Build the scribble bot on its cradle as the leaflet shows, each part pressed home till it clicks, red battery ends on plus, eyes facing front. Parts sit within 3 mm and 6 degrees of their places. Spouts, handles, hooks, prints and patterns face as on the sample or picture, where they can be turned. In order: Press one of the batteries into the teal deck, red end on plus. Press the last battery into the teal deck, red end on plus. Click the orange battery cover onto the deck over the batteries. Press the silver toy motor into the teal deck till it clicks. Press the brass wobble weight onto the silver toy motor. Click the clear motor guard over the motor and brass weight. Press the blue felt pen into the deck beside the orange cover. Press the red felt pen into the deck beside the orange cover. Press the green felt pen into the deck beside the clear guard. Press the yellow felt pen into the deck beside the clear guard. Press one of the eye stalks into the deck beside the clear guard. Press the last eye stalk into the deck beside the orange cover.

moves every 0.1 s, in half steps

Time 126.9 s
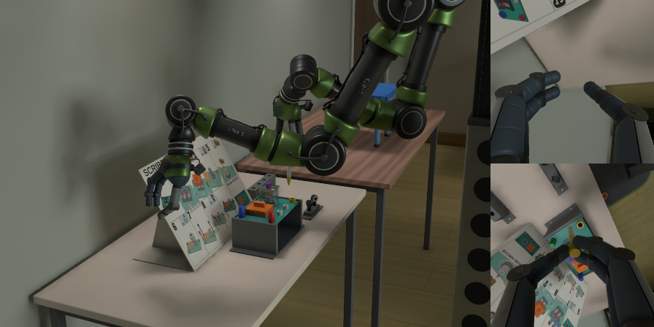C518 R524645704503600496560495420003t500489644i512509646m488509646e606627716 L441654625457590510549532419030t500524645i512477647m488477646e540620626

R520520454 L512520514482518485500
R512516477499506498500 L507512508
hold
hold
hold
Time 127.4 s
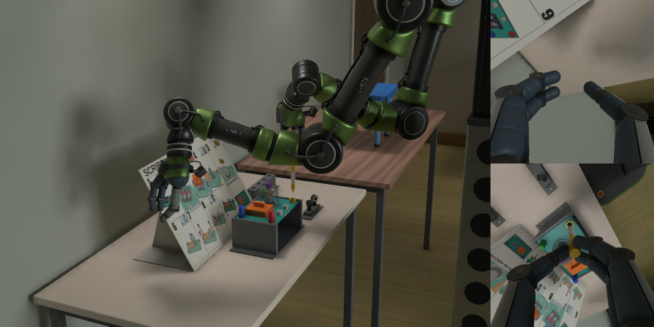C518 R526648699504600495557494418003t500489644i512509646m488509646e607627715 L442657626462592506545525414030t500524645i512477647m488477646e539620628

hold
R502506503497500499500
R502514503
R503526505497498499500
R504534503
R504540503
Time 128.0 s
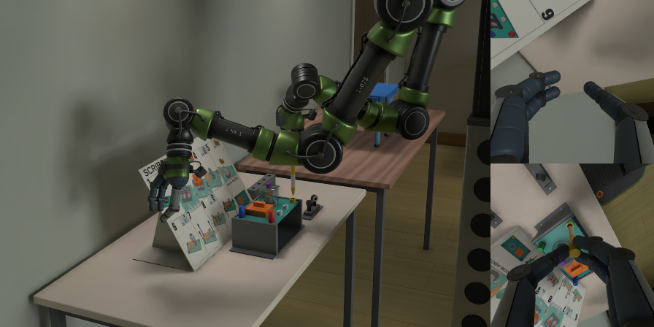C518 R525651700504600494558492419003t500489644i512509646m488509646e608628716 L442657626462592507545525414030t500524645i512477647m488477646e539620628

R503544501
R503556501
R503568501
R503578501
R503580501
